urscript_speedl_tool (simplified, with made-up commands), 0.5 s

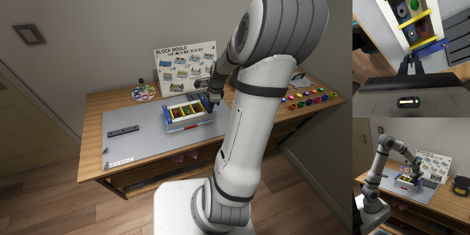R 182 557 525, 0 100 1, 4 -1 100, 17. Base. Camera 678, 0 77 63, 100 0 0

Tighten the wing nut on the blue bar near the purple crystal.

speedl(in_tool([-0.002, -0.004, -0.001, 0.00, 0.00, 0.00]), a=5)
rq_move(158)
set_base([0.000, 0.000, 0.000])
